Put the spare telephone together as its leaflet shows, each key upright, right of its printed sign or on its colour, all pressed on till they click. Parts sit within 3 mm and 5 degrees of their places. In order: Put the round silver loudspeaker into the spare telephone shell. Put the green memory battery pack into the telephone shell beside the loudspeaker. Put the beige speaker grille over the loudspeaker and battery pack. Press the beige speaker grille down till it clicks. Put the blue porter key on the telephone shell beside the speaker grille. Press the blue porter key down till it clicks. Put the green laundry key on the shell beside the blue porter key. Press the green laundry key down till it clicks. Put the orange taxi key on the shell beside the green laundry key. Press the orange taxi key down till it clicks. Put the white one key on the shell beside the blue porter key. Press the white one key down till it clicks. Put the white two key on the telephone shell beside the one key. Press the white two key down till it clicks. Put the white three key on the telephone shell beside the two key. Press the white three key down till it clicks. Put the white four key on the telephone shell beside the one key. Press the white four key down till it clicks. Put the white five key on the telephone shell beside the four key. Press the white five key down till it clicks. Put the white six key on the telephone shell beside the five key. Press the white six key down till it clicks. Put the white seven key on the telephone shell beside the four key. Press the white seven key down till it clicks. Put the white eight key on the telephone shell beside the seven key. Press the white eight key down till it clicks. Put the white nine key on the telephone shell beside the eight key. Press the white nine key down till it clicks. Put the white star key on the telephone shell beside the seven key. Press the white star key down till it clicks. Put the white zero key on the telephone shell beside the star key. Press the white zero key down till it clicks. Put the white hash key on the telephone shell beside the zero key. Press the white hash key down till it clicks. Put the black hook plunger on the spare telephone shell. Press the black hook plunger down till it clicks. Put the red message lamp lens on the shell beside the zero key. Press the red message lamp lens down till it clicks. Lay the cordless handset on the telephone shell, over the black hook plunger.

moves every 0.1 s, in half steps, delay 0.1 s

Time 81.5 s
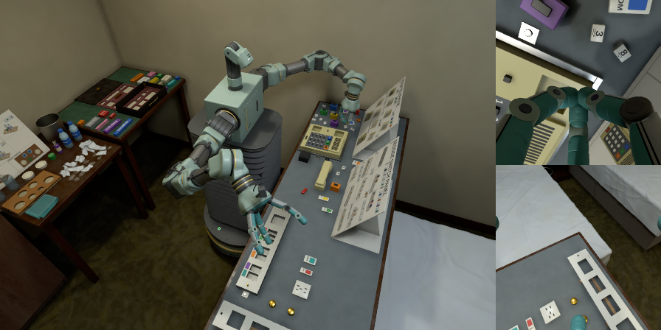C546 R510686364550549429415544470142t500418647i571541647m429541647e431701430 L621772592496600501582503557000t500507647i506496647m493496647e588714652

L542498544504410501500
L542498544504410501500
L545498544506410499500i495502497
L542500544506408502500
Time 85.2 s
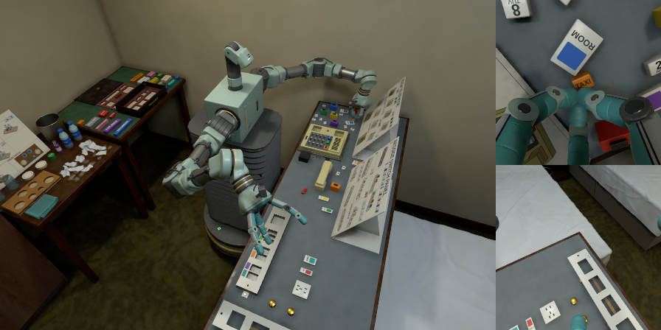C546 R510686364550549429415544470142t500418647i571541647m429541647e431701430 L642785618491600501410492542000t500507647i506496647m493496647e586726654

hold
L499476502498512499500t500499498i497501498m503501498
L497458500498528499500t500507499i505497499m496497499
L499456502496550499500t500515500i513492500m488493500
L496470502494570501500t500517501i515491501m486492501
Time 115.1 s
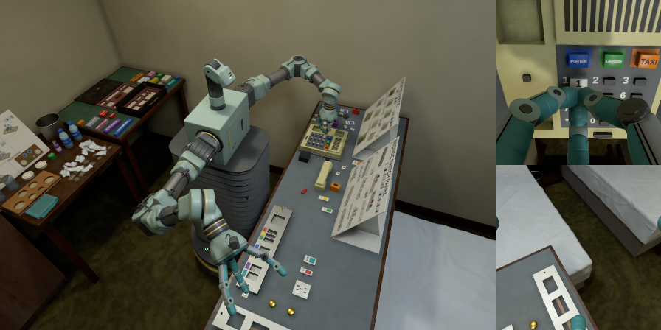C546 R493686329551549429415544470142t500418647i571541647m429541647e414701395 L591775576500600500510500401000t500506647i506496647m494496647e557713638

L499498502500498500500t500495498i494504497m506503497
L503492512500478500500t500496498m505503497
L511488526498450499500
L518486539498426499500
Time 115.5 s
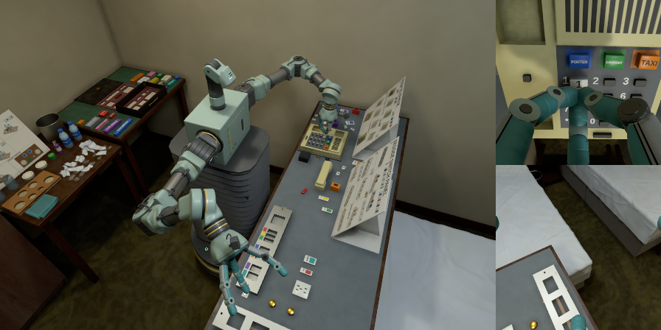C546 R493686329551549429415544470142t500418647i571541647m429541647e414701395 L591774577500600500516500401000t500507648i506496648m493496648e556713638

L525488546498414499500
L525492549498412499500
L527492550498410499500i494503496
L527494550498410499500t500496497e486502515
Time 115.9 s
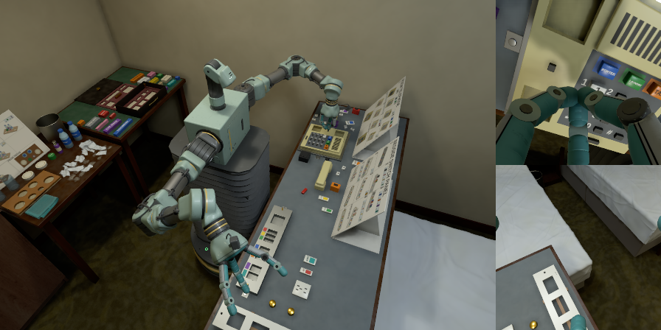C546 R493686329551549429415544470142t500418647i571541647m429541647e414701395 L594773583501600499554499416000t500507648i506496648m493496647e554714641

L527496550498410499500e488500513
L526498552498412499500m505503497e488502513
L526498552497412500500m505502497e489504512
L527498550496410499500e490506510
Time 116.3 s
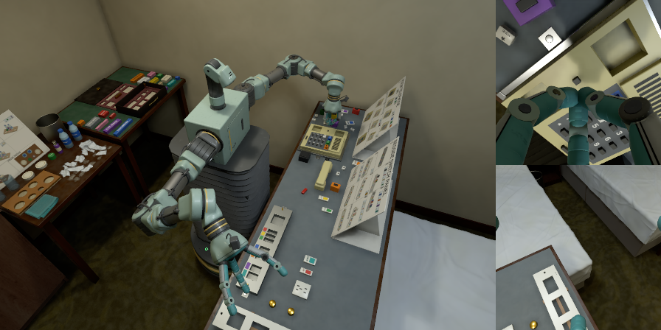C546 R493686329551549429415544470142t500418647i571541647m429541647e414701395 L599772591501600499588498453000t500507647i506496647m493496647e551714644

L525496549496410499500i495503497e490504510
L525498549497410500500
L525498549497412500500
L525498549497412500500
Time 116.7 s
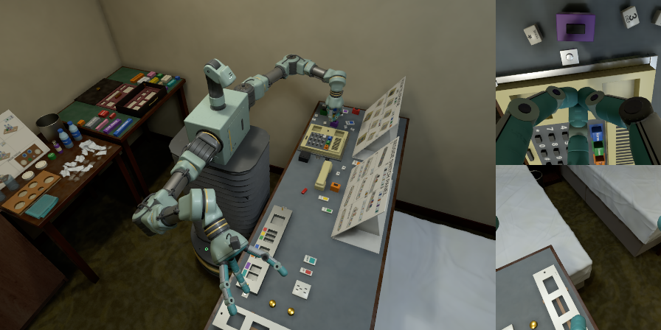C546 R494686329551549429415544470142t500418647i571541647m429541647e414701395 L604772600502600497600498509000t500507647i506496647m493496647e548715646

L527498550497410500500
L527498550497410500500
L527498550496410499500
L524498551494412501500
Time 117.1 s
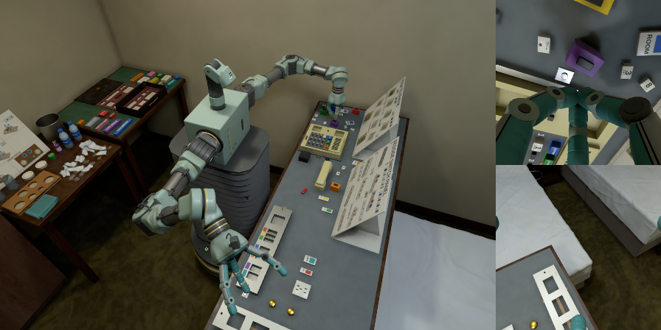C546 R494686329551549429415544470142t500418647i571541647m429541647e414701395 L609772608503600497583499556000t500507647i506496647m493496647e547716647

L524498551494412501500
L525498549496410502500
L525498549496410502500
L525500549496410502500
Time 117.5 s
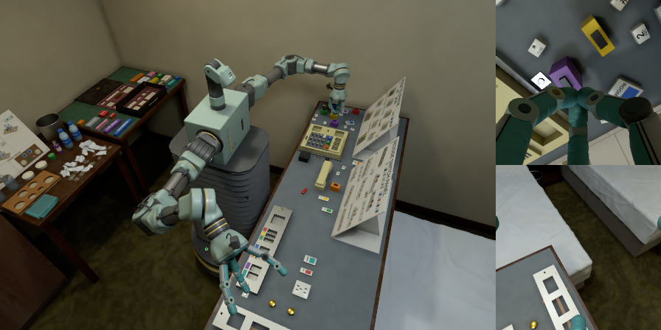C546 R493686329551549429415544470142t500418647i571541647m429541647e414701395 L613773615504600496551502586000t500507647i506496647m493496647e547717648

L527500550494412501500
L527502550494412501500
L525504549493412502500
L525508549495410504500
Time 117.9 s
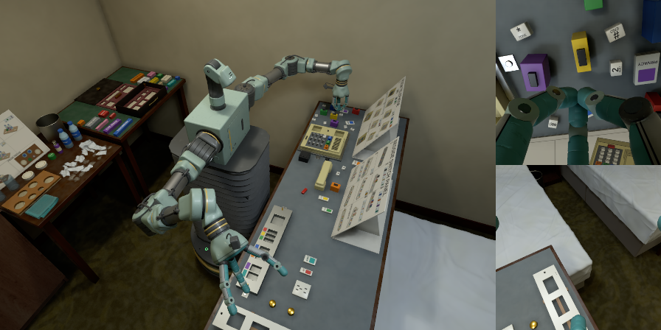C546 R494686329551549429415544470142t500418647i571541647m429541647e414701395 L618773624505600495496505600000t500507647i506496647m493496647e548718647

L524512548495410504500
L521520541495410504500e511504488
L518528533493412502500
L510524523496434502500
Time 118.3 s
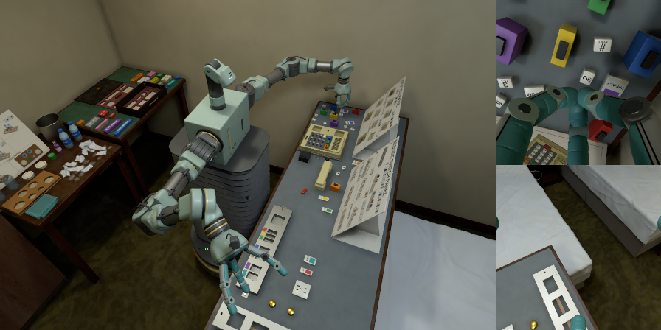C546 R494686329551549429415544470142t500418647i571541647m429541647e414701395 L622776631505600494447508585000t500507647i506496647m493496647e549719645

L505514514497462500500t500496498
hold
hold
hold
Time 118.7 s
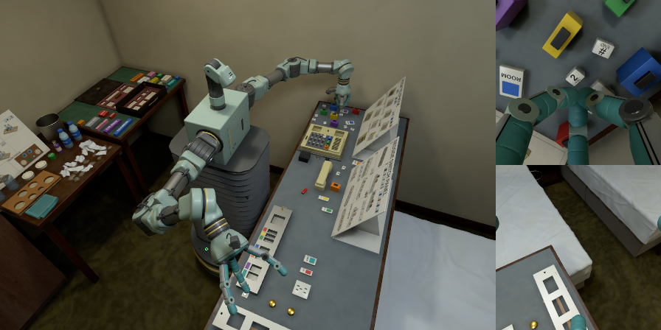C546 R494686329551549429415544470142t500418647i571541647m429541647e414701395 L624779634506600494430509570000t500507647i506496647m493496647e550719645

L497498500
hold
L497508500
L498530499
L500548497
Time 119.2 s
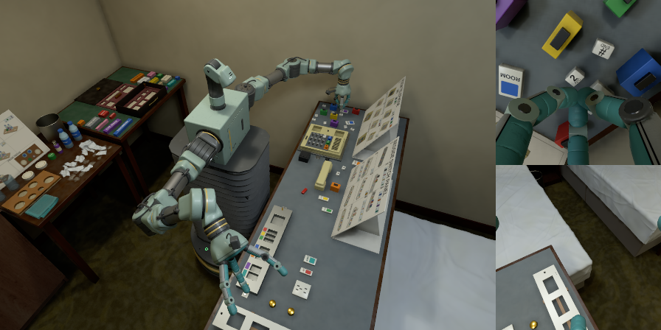C546 R493686329551549429415544470142t500418647i571541647m429541647e414701395 L623780634507600494429509570000t500507647i506496647m493496647e550720645

L500552497
L498540499
L498524499
L502512497
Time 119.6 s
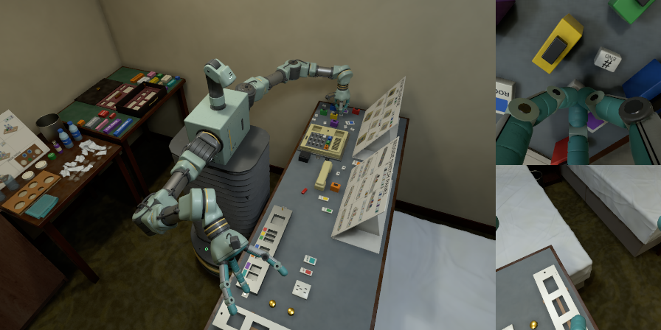C546 R494686329551549429415544470142t500418647i571541647m429541647e414701395 L624788633506600494429509570000t500507647i506496647m493496647e550723645

L512506487
L522502477
L531502468t500496498
L534502468t500495498i494503497m506503497
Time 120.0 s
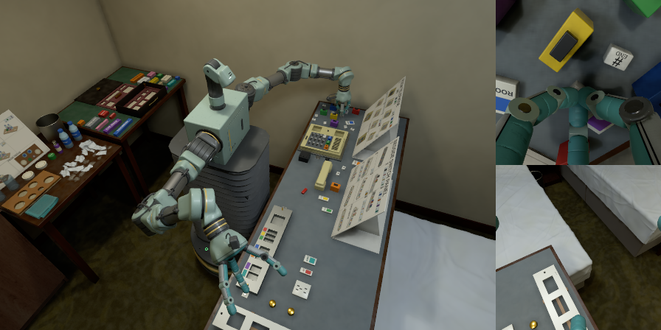C546 R493686329551549429415544470142t500418647i571541647m429541647e414701395 L627788630507600494429509570000t500507647i506496647m493496647e553723641

L535502466t500491495i490505494m510505494
L530500470i489506494m511506494
L520496480t500490495
L509490492
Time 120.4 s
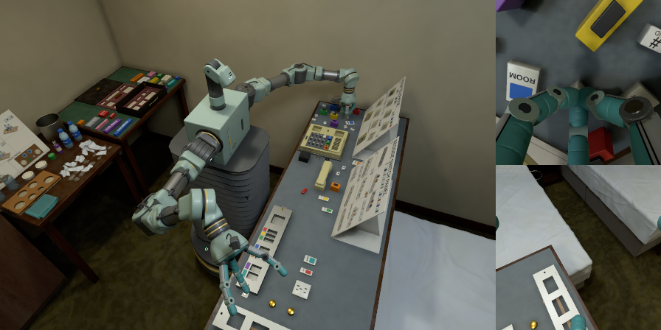C546 R494686329551549429415544470142t500418647i571541647m429541647e414701395 L632788626506600494429509570000t500507647i506497647m494497647e558724635

L501478498
L497472500t500490496i488507494m511506494
L497476500
Li488507493
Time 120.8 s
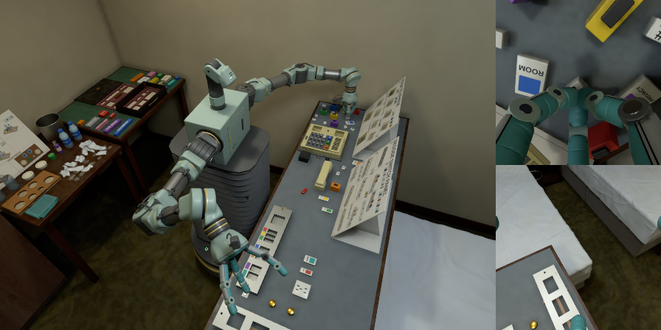C546 R494686329551549429415544470142t500418647i571541647m429541647e414701395 L632785625506600494429509570000t500506647i506496647m494496647e558723635

hold
Lm512507493
hold
Lt500495498i494504497m506504497
Lt500496498i495504497m505503497
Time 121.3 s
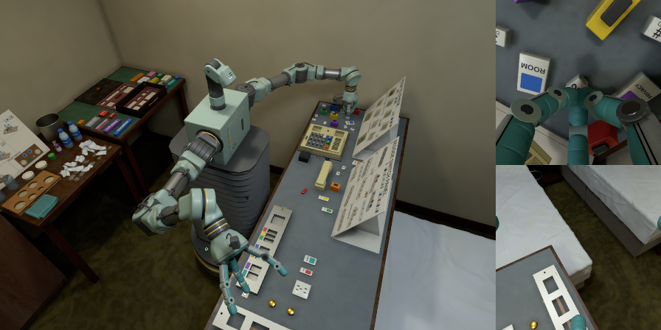C546 R494686329551549429415544470142t500418647i571541647m429541647e414701395 L632785625506600494429509570000t500507648i506496648m493496648e558723635

hold
L496496499i495503497
Lt500495497i494503496
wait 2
L498498499
hold
L498496499
L497476500500492500500t500500498i498501498m502501498
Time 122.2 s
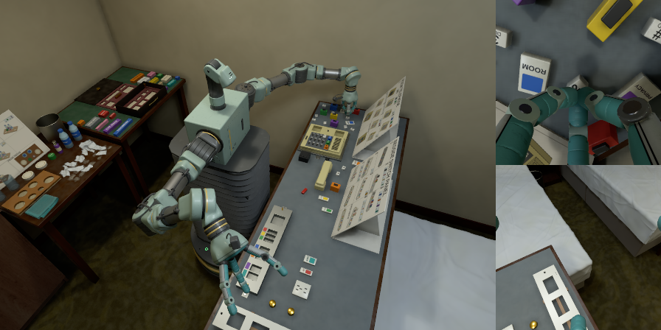C546 R494686329551549429415544470142t500418647i571541647m429541647e414701395 L632784625506600494429509570000t500507647i506496647m493496647e558722636

L497452500500482503500t500509499i507496499m494496499
L499436502501462506500t500517500i514492500m487492500
L502438501501444508500t500516500i514491500m486492500
L504456501501430508500i510494500
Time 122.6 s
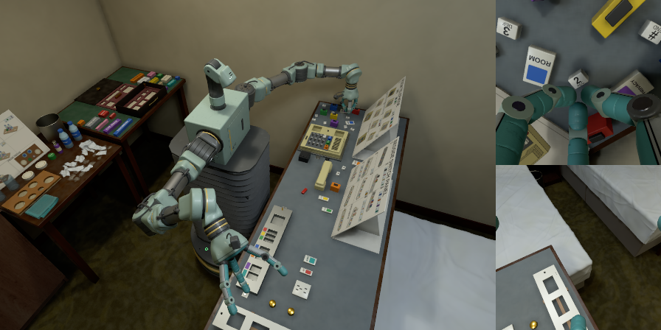C546 R494686329551549429415544470142t500418647i571541647m429541647e414701395 L632779625506600495423508564011t500515646i511493646m489493646e558720635

L508476503502424507500
L509502504504422508500m498499500
L506524505504422508500i501500500
L503546502504434505500t500499500i500501500m501500500
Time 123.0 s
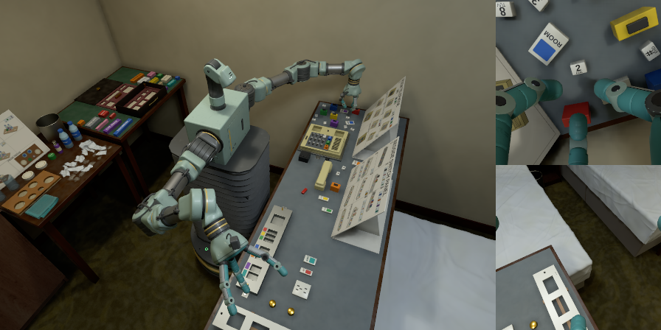C546 R494686329551549429415544470142t500418647i571541647m429541647e414701395 L634774625502600498403503523033t500525646i521487646m479488647e562718630

L499558502503450502500
L499548502502470501500
L497528500
L497510500500494500500
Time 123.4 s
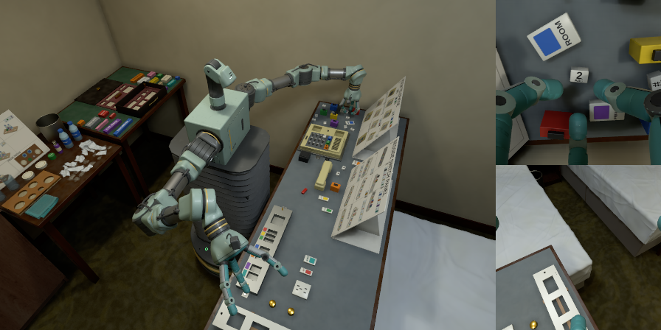C546 R494686329551549429415544470142t500418647i571541647m429541647e414701395 L634783626500600500400500495032t500524646i521488646m479488647e563723628

hold
hold
hold
L499504502500518500500
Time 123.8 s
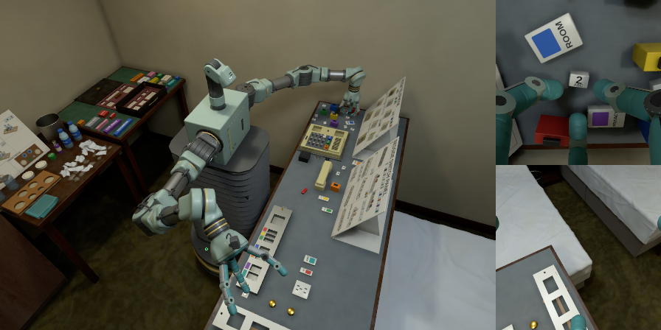C546 R493686329551549429415544470142t500418647i571541647m429541647e414701395 L634784626500600500400500493032t500524646i521488646m479488647e563723628

L500514500500532500500
L500522500500530500500
L500528500500518500500
L499526502
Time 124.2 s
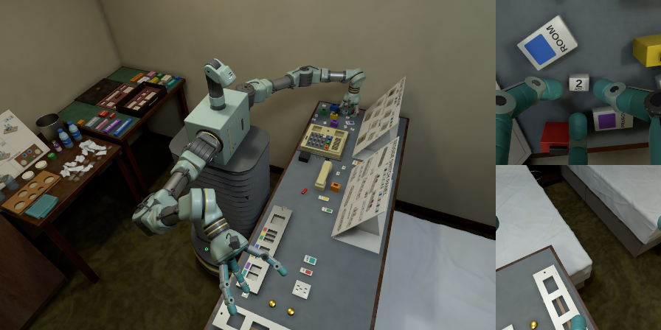C546 R494686329551549429415544470142t500418647i571541647m429541647e414701395 L634787626500600500400500508032t500524646i521488646m479488647e564724627

L496524502
L497516500
L497510500
hold
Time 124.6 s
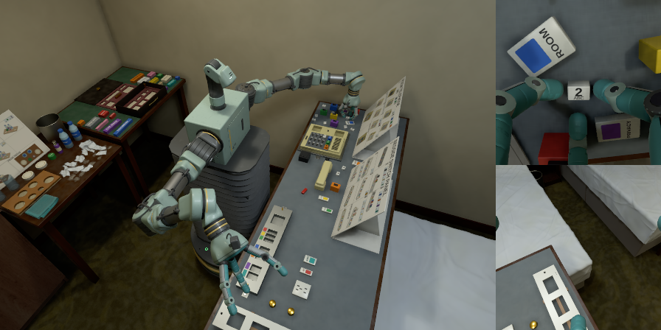C546 R494686329551549429415544470142t500418647i571541647m429541647e414701395 L634791626500600500400500509032t500524646i521488646m479488647e564726627

hold
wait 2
Lt500493500i494504500m507505500
Lt500489500i490506500m510506500
Lt500489500i490506500m510506500
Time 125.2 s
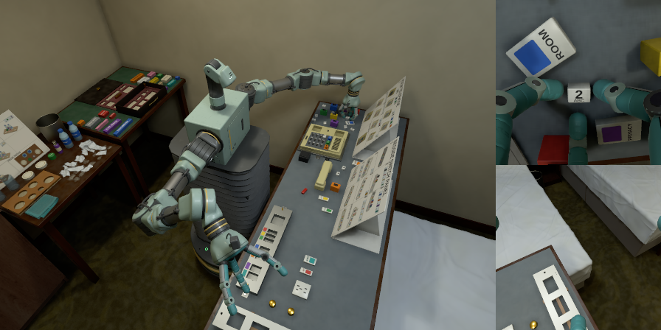C546 R494686329551549429415544470142t500418647i571541647m429541647e414701395 L634791626500600500400500509025t500520646i518489647m482489647e564726627

Lt500499499i498502498m502501498
Lt500497497i495504496m503502497
Lt500495495i492507493m505503495
Li493507496m505503497
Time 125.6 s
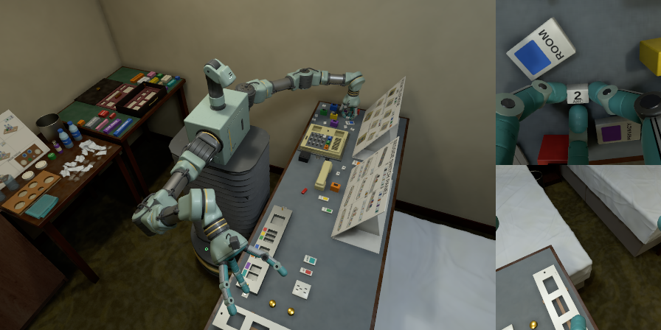C546 R493686329551549429415544470142t500418647i571541647m429541647e414701395 L634791626500600500400500509017t500518647i515490647m488493645e564726627

L497498500t500492497i493508496m505503498
Li494508497m502501499
hold
Li494509496m502501499
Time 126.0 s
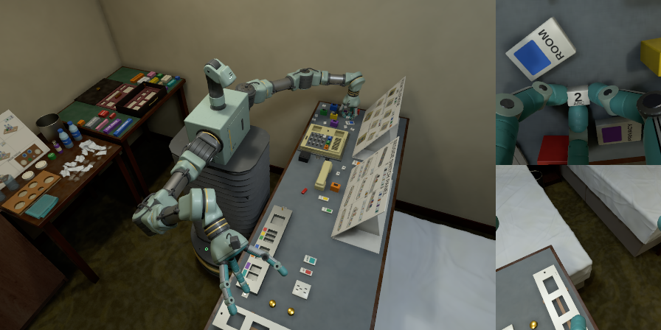C546 R494686329551549429415544470142t500418647i571541647m429541647e414701395 L634791626500600500400500509013t500517646i514489646m492495643e564726627

hold
L497496500
L497486500
L497470500
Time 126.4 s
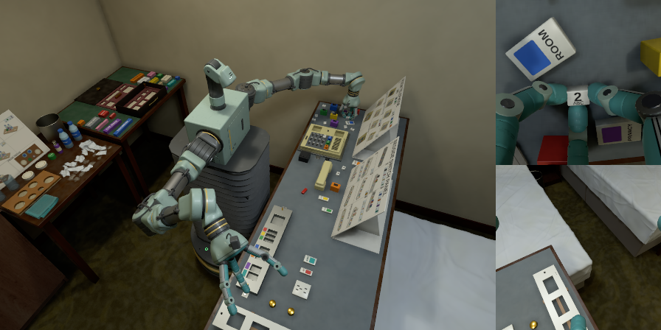C546 R494686329551549429415544470142t500418647i571541647m429541647e414701395 L634791626500600500400500509013t500517646i514490646m492495643e564726627

L497440500500504500500i494510496
L497416500500510500500
L492416494500534500500
L485432486500558500500
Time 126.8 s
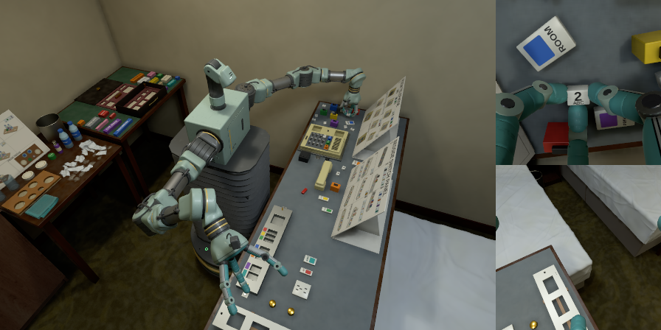C546 R494686329551549429415544470142t500418647i571541647m429541647e414701395 L634784626500600500401500511013t500518646i515490646m492495643e563722628

L476454475500576500500
L470468470500584500500
L466478465500588500500
L463484462500588500500
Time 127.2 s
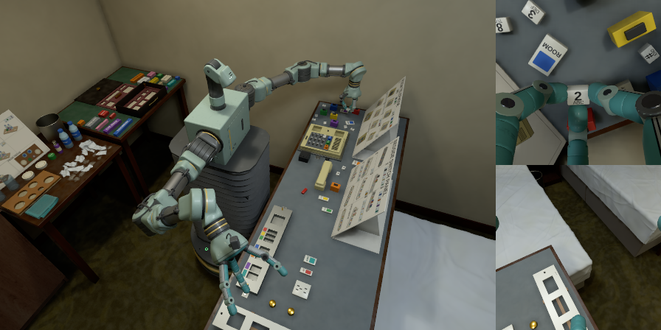C546 R494686329551549429415544470142t500418647i571541647m429541647e414701395 L631774622500600500414500551013t500518646i515490646m493495643e560717633

L463488460500588500500
L463490460499586502500i494510496m500501500
L463492460499588502500
L463494460499588502500
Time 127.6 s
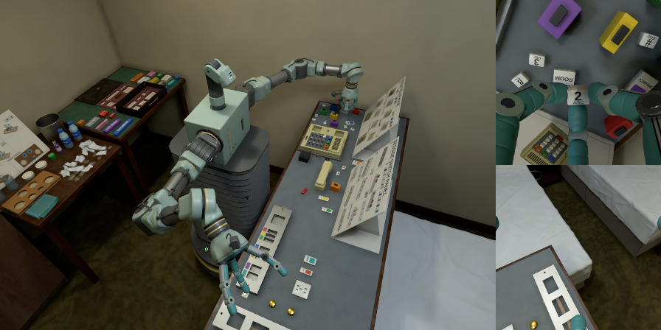C546 R493686329551549429415544470142t500418647i571541647m429541647e414701395 L625772615500600500449500586013t500518646i515491646m492495643e557716637

L463496460500588500500
L463496460500586500500
L463498460500586500500
L462498461499586502500
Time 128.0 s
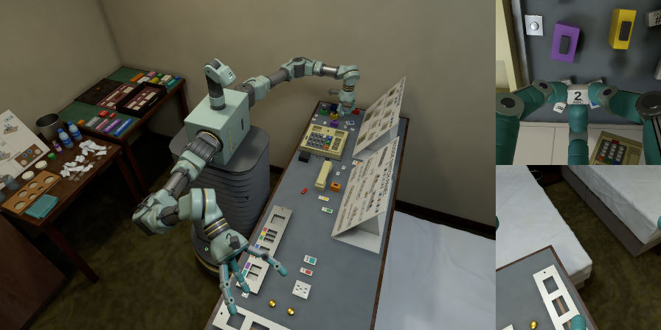C546 R494686329551549429415544470142t500418647i571541647m429541647e414701395 L620772609500600500491500600014t500518646i516491646m492495643e556716639

L463498460499588502500
L463498460500588500500
L463498460500588500500e497490500
L463498460500588500500e501488498
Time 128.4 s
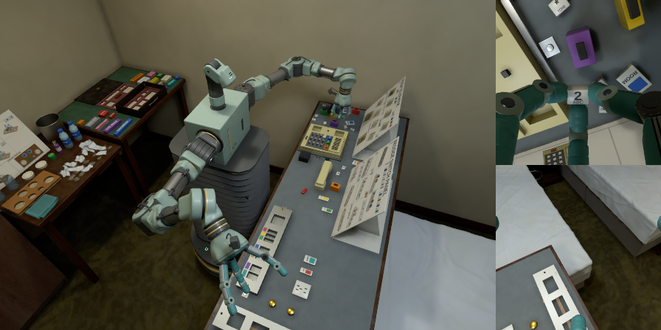C546 R494686329551549429415544470142t500418647i571541647m429541647e414701395 L613772601500600500545500589014t500518646i516491646m492495643e554715640

L463498460499588502500
L463496460499588502500
L463498460500586500500
L463498460500586500500
